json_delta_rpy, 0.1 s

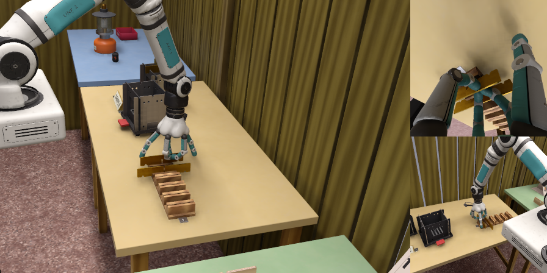R 525 70 859, -10 -9 -99, -13 -99 10, 1, tips 0 -8 132, 94 -31 144, 5 7 133, -6 7 133, -89 -29 145. Base. Camera -4 -1126 1637, 42 78 -47, 89 -45 7

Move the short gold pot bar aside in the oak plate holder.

{"arm": {"position": {"x": -0.4, "y": -0.1, "z": -3.4}, "grip": 0.03}}
